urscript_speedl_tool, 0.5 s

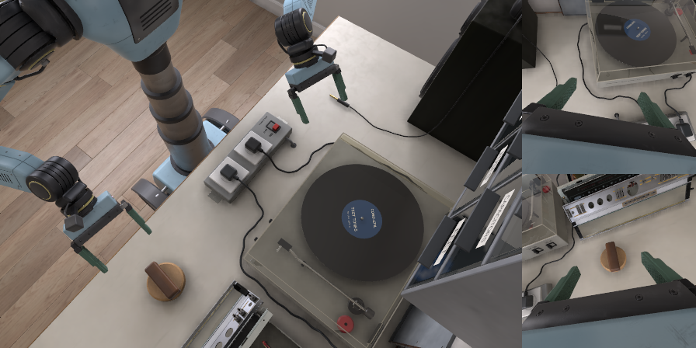R -320 790 173, 51 70 -51, -71 1 -70, 110. L 144 774 527, 40 73 -56, -84 5 -53, 110. Camera 974, -2 91 40, 100 2 0

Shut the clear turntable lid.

halt
